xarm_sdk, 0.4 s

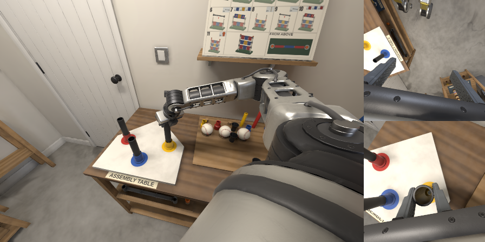R 484 -309 191, 49 -10 -87, -20 -98 0, 33. L 292 177 570, 0 0 -100, 0 100 0, 110. Base. Head -43 40. Camera 102 -58 586, 56 -52 -64, -68 -73 0
right.set_servo_cartesian([483.9, -309.4, 191.0, -179.9, -30.0, -11.6])
right.set_gripper_position(251)
left.set_servo_cartesian([292.4, 177.5, 570.4, -179.9, 0.0, -179.9])
left.set_gripper_position(850)
base.move(0.0, 0.0, 0.0)
head.move(-43.0, 40.1)

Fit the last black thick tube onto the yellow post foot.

right.set_servo_cartesian([482.0, -309.6, 182.4, -179.6, -29.9, -11.8])
right.set_gripper_position(174)
left.set_servo_cartesian([292.3, 177.4, 570.4, -179.9, 0.0, -179.9])
head.move(-42.9, 40.0)
